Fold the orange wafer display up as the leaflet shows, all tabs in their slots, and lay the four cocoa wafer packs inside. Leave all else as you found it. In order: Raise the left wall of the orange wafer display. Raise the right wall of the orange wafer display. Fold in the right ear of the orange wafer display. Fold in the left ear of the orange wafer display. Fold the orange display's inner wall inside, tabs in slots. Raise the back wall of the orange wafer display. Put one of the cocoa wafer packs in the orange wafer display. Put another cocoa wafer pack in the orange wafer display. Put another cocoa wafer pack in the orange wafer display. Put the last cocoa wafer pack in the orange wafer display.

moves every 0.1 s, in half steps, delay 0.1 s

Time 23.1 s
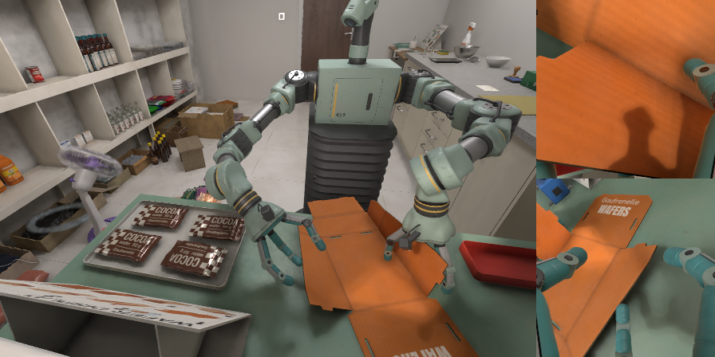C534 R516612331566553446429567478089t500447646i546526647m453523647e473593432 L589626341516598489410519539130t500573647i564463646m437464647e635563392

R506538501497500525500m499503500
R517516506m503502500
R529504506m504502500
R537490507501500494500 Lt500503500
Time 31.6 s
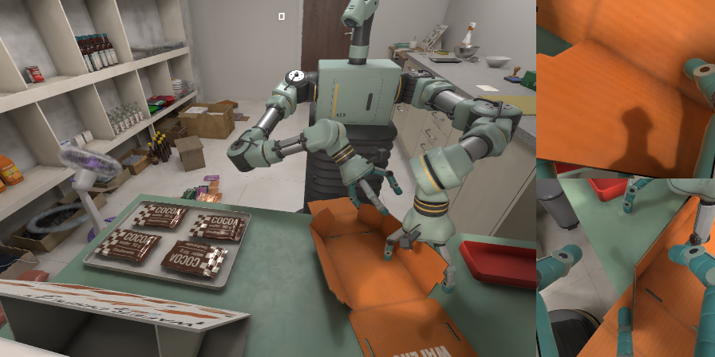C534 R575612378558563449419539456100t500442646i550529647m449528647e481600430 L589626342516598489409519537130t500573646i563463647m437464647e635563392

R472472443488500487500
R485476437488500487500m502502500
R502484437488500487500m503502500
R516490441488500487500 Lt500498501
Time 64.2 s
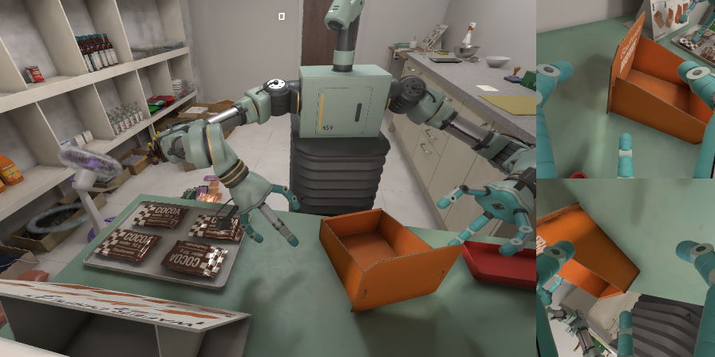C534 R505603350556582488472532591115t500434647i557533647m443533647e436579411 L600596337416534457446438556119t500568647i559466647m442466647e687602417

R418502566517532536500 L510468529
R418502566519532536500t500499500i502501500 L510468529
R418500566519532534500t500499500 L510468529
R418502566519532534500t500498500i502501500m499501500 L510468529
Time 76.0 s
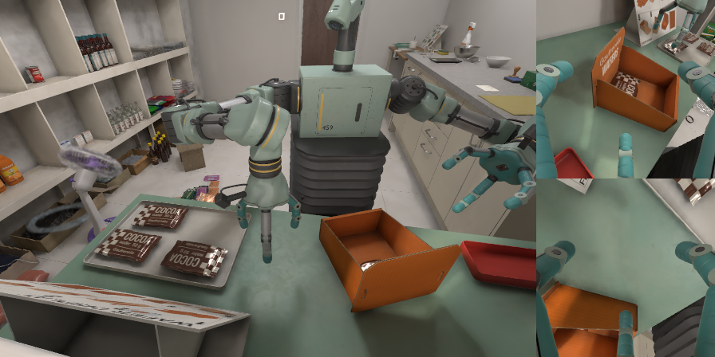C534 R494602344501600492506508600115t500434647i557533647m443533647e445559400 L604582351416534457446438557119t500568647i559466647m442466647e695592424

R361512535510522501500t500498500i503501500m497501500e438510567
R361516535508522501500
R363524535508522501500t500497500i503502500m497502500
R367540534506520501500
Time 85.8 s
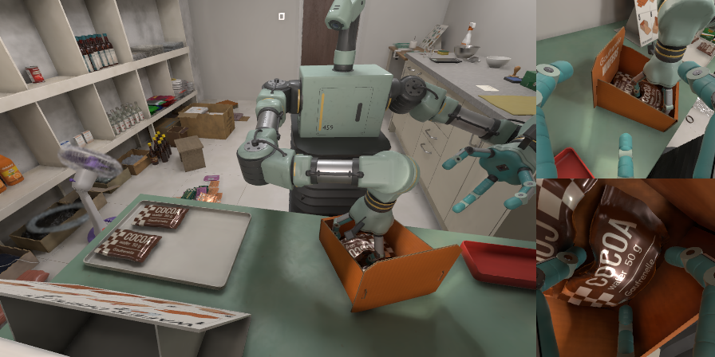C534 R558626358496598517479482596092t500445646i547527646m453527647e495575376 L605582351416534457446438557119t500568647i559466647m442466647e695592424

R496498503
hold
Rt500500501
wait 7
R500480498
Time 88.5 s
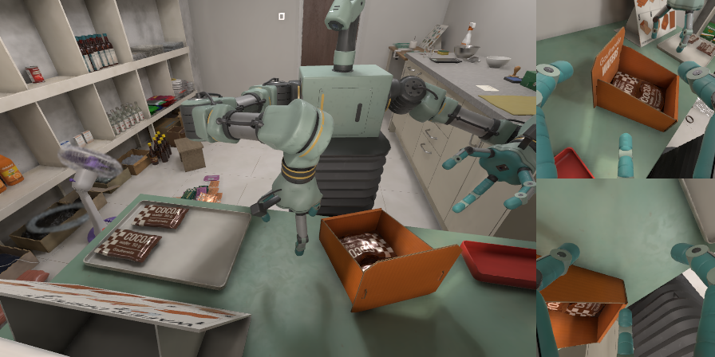C534 R510599347498599514487486598106t500438647i553530647m447530647e464552386 L605582351416534457446438557119t500568647i559466647m442466647e695592424

R349506531494516501500t500498500i502501500m498502500e399508576
R349506531494516501500i502501500e406510579
R349506531494516501500t500498500i502501500m498502500
R349506531494516501500
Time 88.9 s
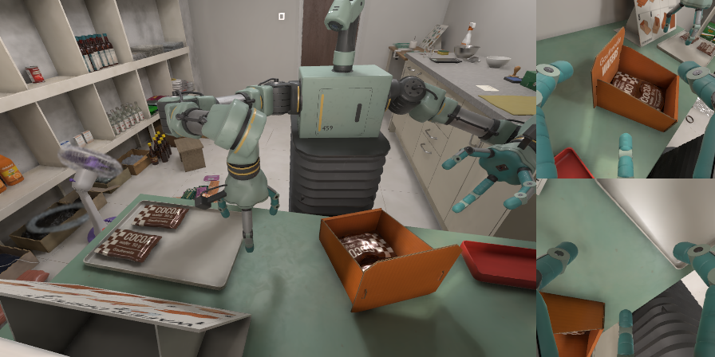C534 R486601351499599511495489599110t500437647i555532647m445532647e447554399 L604582351416534457446438557119t500568647i559466647m442466647e695592424

R349506531494516501500t500498500i502501500m498501500
R349506531494516501500
R349506531494518501500t500497500i502501500m498501500
R351506530492518501500i502501500
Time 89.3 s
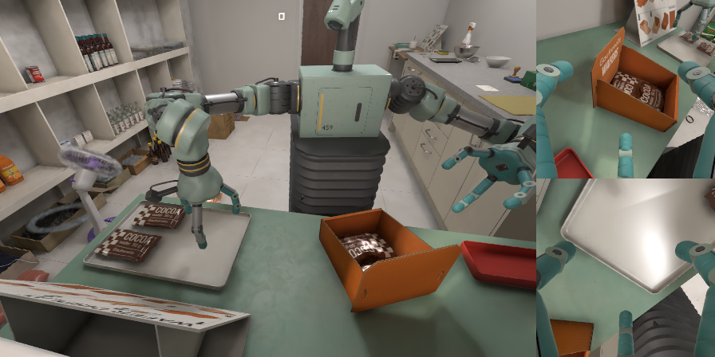C534 R462602355500600508504492600114t500435647i557533647m444533647e434555412 L604582351416534457446438557119t500568647i559466647m442466647e695592424

R351506530492516501500t500498500i502501500m498501500
R351506530492516501500i502501500
R351506530494516501500t500498500i502501500m497501500
R351512530494516501500t500498499m498501499
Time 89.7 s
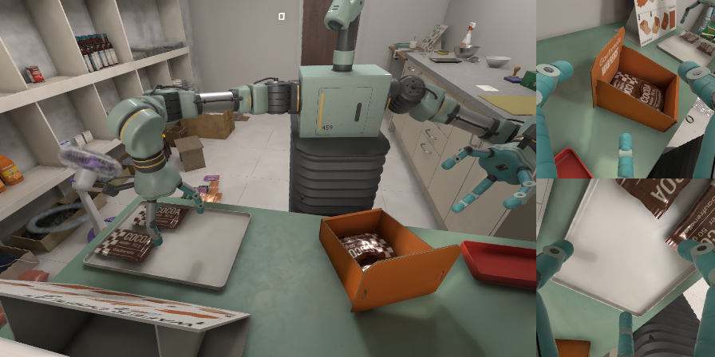C534 R436604360500600503514497599120t500432647i559534647m441534647e425557427 L604582351416534457446438557119t500568647i559466647m442466647e695592424

R353520530494516501500t500498499i502501499m498501499
R359536529494512503500i502501500
R371550528496510503500t500499500m499501500
R408542521
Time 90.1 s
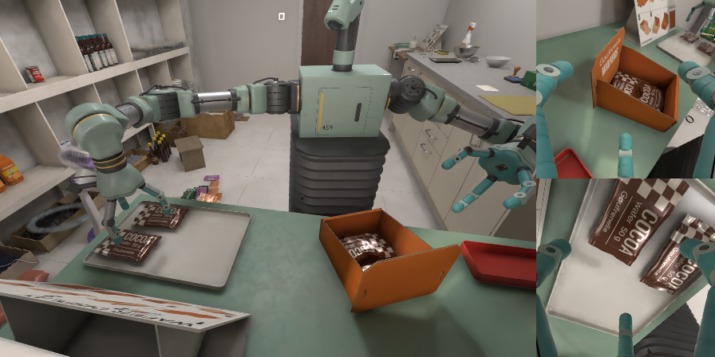C534 R415607363501600501521499598124t500430646i561535647m440535646e423558432 L604582351416534457446438557119t500568647i559466647m442466647e695592424

R447524513
hold
hold
hold
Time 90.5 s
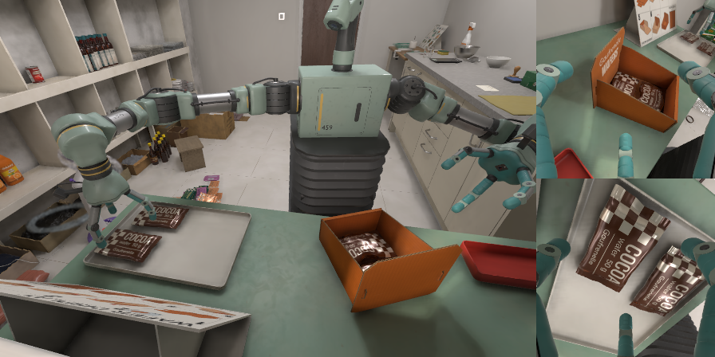C534 R406612365500600500523500597125t500429646i561535647m439535647e422560434 L604582351416534457446438556119t500568647i559466647m442466647e695592424

hold
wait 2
R506496501
hold
hold
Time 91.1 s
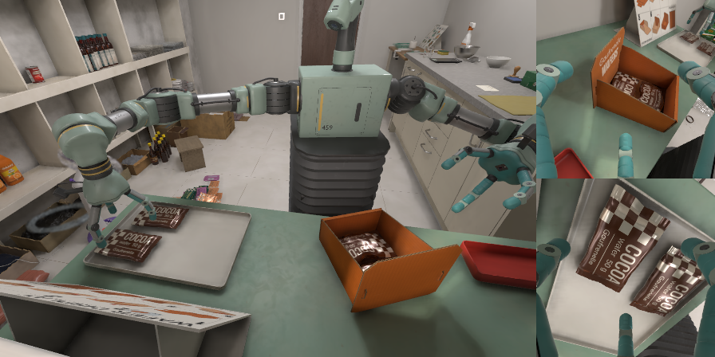C534 R406612365500600500523500597125t500429646i561535647m439535647e422560434 L604582351416534457446438557119t500568647i559466647m442466647e695592424

hold
hold
R503520504500502500500
R503542506500504500500
R505560507500506500500
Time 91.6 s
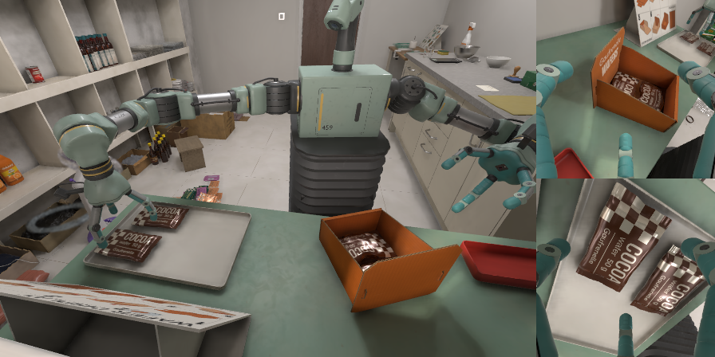C534 R407613365500600500523500597125t500429646i561535647m439535647e422560434 L604582351416534457446438557119t500568647i559466647m442466647e695592424

R505562507
R503554508500504500500
R503544506
R501536504
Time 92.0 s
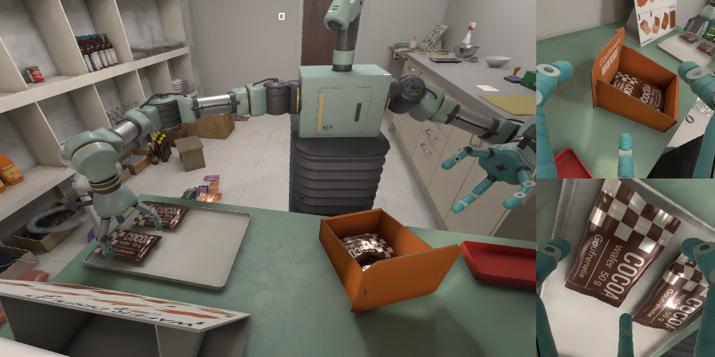C534 R407623366500600501526499597125t500429646i561535647m439535647e422564435 L604582351416534457446438556119t500568647i559466647m442466647e695592424

R502532502
R502522502
hold
hold
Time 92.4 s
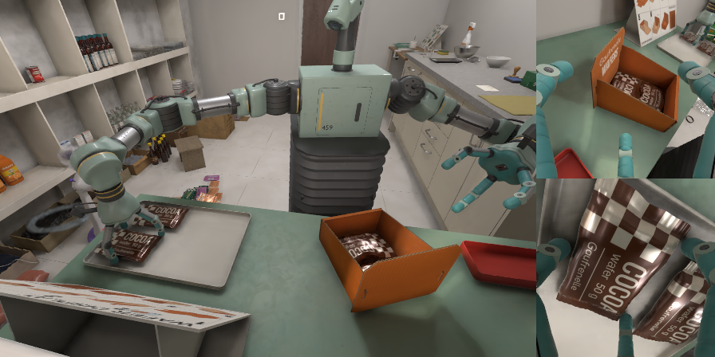C534 R407628366500600501526499596125t500429646i561535647m439535647e422566435 L604582351416534457446438557119t500568647i559466647m442466647e695592424

Rt500505500i497498500m503498500
Rt500513500i490495500m510494500
Ri490495500m510494500
Rt500508500i490495500m510494500
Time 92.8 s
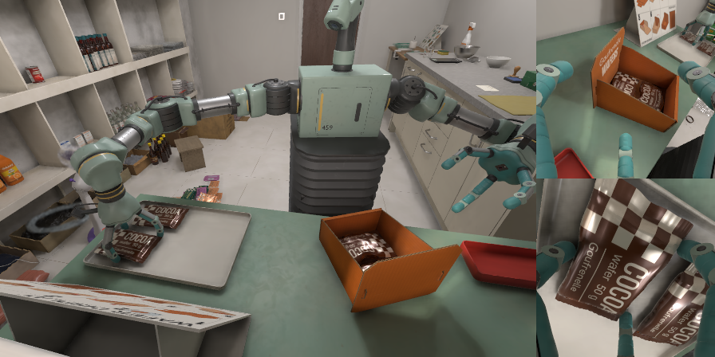C534 R407629366500600501526499596107t500439646i554531647m446531647e421567435 L604582351416534457446438557119t500568647i559466647m442466647e695592424

R500496502t500504500i490494500m510494500
Rt500504500i490494500m510494500
Rt500506500i490494500m510494500
Rt500508500i492495500m504497500
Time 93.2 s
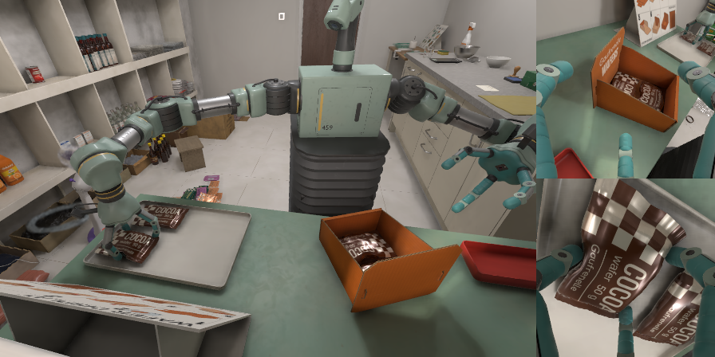C534 R407629366500600501526499596089t500443646i544526647m456526647e421567435 L604582351416534457446438557119t500568647i559466647m442466647e695592424

Rt500509500i496497500m504497500
Rt500509500i496497500m504497500
Rt500504500
Rt500505500m504498500
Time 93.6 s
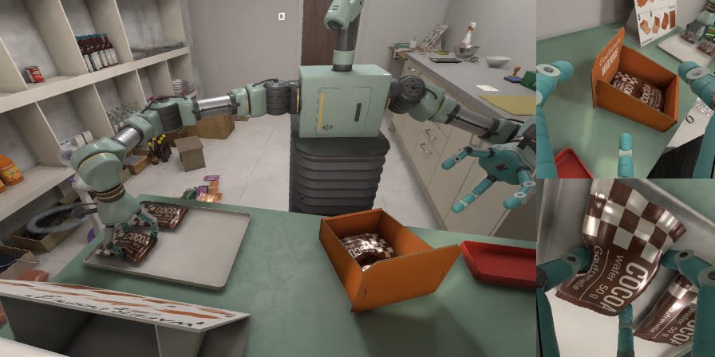C534 R407629366500600501526499596080t500451647i541524647m459524647e421567435 L604582351416534457446438557119t500568647i559466647m442466647e695592424

Rt500505500
hold
Ri495497499m505497499
Rt500506499i490494498m509494498
Rt500510498i487492497m513492497
Rt500510499i488493498m512493498
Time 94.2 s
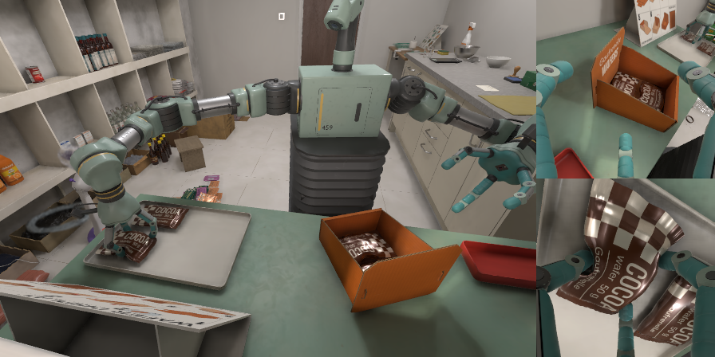C534 R407629366500600501526499596072t500454647i537522646m463522646e422567435 L604582351416534457446438557119t500568647i559466647m442466647e695592424

Ri492495499m508495499
Ri496497500m504497500
hold
Ri498499500m502499500
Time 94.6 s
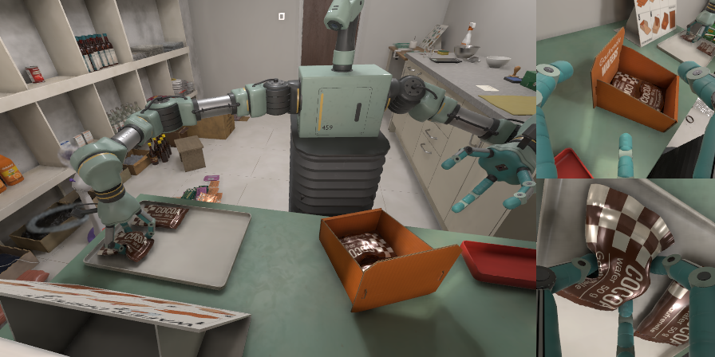C534 R407629366500600501526499596055t500461646i529517646m470517645e422567435 L604582351416534457446438557119t500568647i559466647m442466647e695592424

Rt500502500i499499500m501500500
hold
Rt500501500i499499500m500500501
hold
R502488502i500499500
R504472501m501499500
R514442498
R531408494i499500500
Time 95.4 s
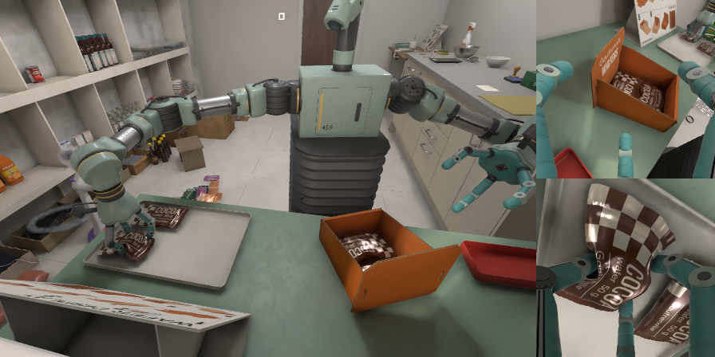C534 R407628366500600501526499596058t500461646i531518646m469518647e421566435 L604582351416534457446438557119t500568647i559466647m442466647e695592424

R557390488498498500500
R584390480498496500500t500501500
R608412475496492501500
R627440469496488501500
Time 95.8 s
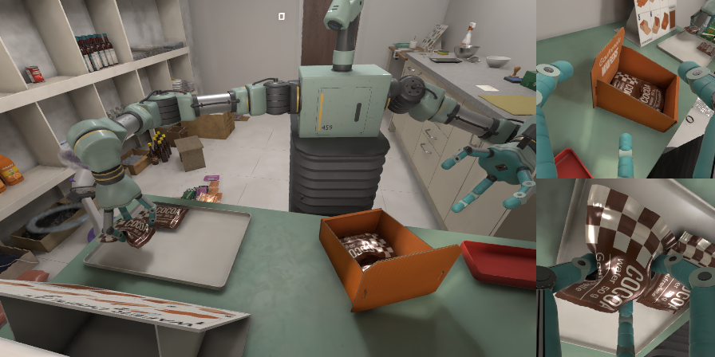C534 R414613364500600500526500597058t500461647i531519647m468518647e422561434 L604582351416534457446438557119t500568647i559466647m442466647e695592424

R639464465496486501500
R642476464496484499500
R644480464494484499500
R645482466494484499500
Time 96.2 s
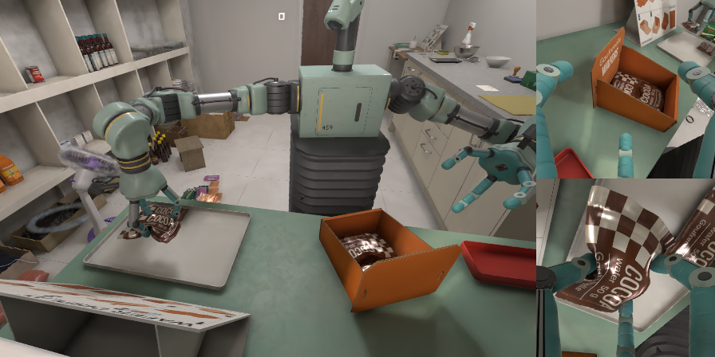C534 R434606359499600497519503598059t500460647i531519647m468518647e424559429 L604582351416534457446438556119t500568647i559466647m442466647e695592424

R645482466494484499500
R644482464494484499500
R644482464494484499500
R644482464494484499500
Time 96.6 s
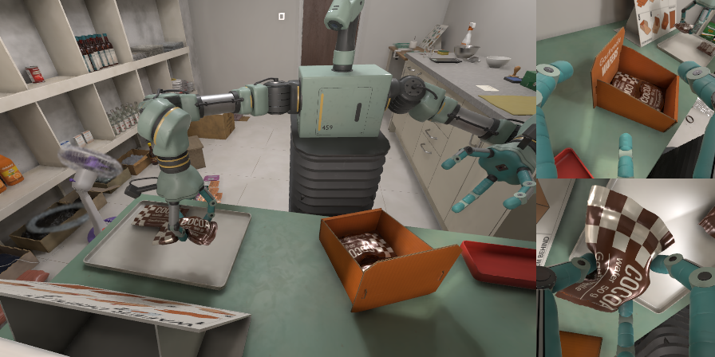C534 R457603353500600494510506599059t500460647i531519647m468518647e429558420 L604582351416534457446438557119t500568647i559466647m442466647e695592424

R644482464494484499500
R645482466494482499500
R644482464494482499500
R645482466494484499500
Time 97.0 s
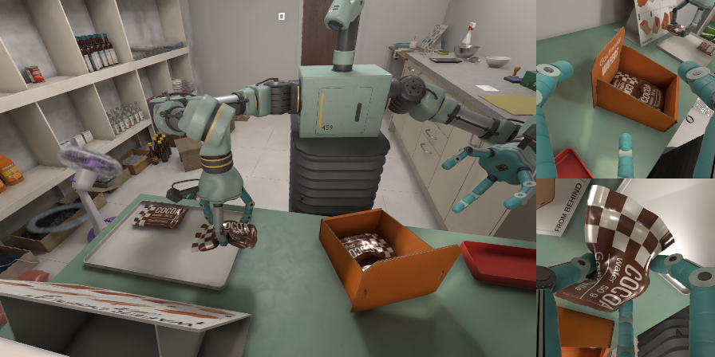C534 R480601347501600491501509600059t500460647i531519647m468518647e438557407 L604582351416534457446438556119t500568647i559466647m442466647e695592424

R644482464494484499500
R643482466494484501500
R643484470492484501500
R645486480492484501500
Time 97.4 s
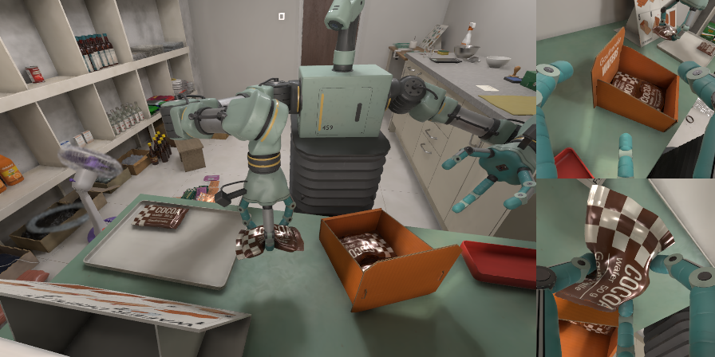C534 R505598340502599488491512599059t500460647i531519647m468518647e455555392 L604582351416534457446438556119t500568647i559466647m442466647e695592424

R646490492492484499500
R648492504494484499500
R647496512494486499500
R648498516496488499500e613506452
